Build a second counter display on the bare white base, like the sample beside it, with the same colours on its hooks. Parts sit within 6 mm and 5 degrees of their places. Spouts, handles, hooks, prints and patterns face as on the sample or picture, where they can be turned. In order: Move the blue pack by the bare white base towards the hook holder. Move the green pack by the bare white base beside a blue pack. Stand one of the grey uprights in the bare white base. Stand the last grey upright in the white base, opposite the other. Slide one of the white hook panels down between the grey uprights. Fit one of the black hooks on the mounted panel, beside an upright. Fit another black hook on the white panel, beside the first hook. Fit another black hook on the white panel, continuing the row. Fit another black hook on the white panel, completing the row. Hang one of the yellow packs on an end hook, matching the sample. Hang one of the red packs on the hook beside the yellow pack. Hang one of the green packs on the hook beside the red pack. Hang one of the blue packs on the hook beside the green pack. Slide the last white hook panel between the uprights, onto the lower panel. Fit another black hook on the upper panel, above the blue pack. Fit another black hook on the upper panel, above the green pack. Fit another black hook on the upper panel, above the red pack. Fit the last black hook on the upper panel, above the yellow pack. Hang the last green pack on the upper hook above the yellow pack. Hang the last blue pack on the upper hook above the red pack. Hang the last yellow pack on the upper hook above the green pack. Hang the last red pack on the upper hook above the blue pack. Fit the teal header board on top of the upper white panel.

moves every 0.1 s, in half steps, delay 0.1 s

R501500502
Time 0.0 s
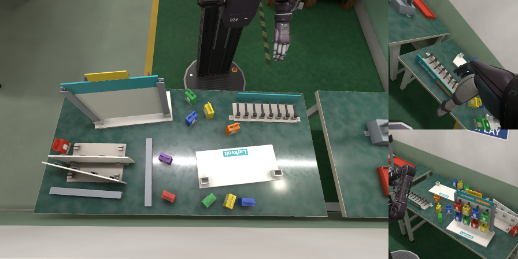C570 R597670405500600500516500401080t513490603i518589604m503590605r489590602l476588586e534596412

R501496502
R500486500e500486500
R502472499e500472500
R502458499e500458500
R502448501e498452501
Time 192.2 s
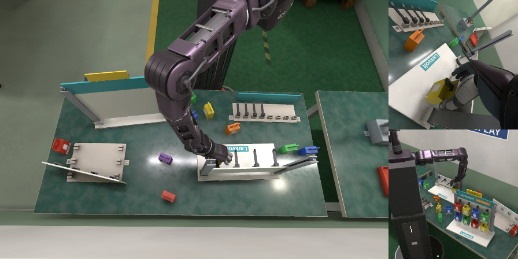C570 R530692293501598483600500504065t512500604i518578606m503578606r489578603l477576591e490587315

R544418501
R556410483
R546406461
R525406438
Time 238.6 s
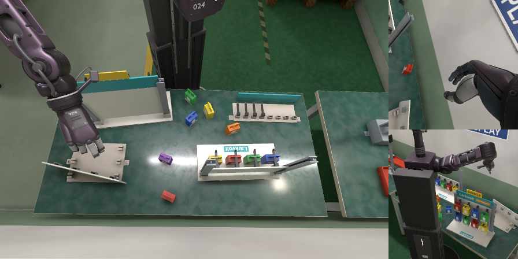C570 R434625283484595474558487420024t513521604i520558605m505557605r492534555l482533550e402542357

B490452486
B491457487
B492461488
B493466490
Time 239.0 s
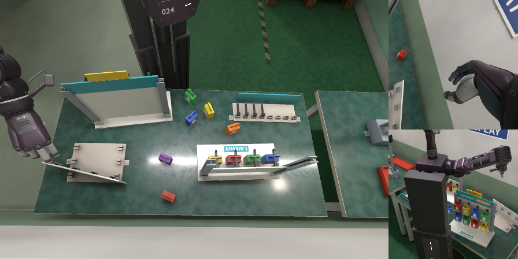C570 R411625280483595474555487417024t513521604i520558605m505557605r492534555l482533550e381542355

B494472492
B495478494
B497484496
B498491497
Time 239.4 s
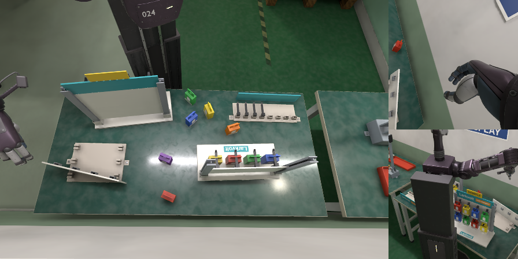C570 R398625279483595475553487416024t513521604i520558605m505557605r492534555l482533550e370542355

hold
hold
hold
hold
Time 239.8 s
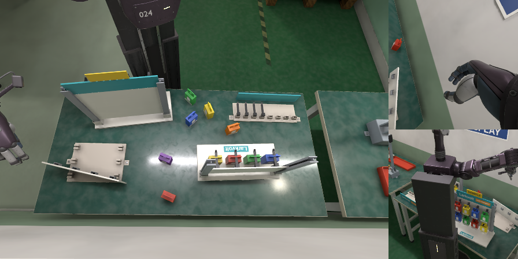C570 R398624279482595475553488416024t513521604i520558605m505557605r492534555l482533550e369542355

hold
hold
hold
hold
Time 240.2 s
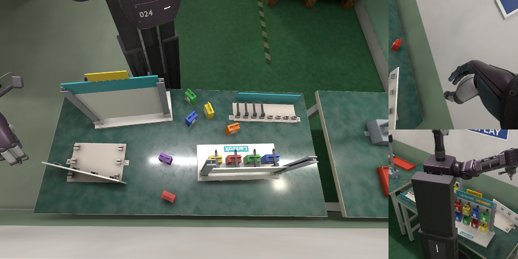C570 R398625279483595475553488416024t513521604i520558605m505557605r492534555l482533550e369542355

R499520496501506498500
R494548491503514495500
R491584490506526490500
R496606493508534490500
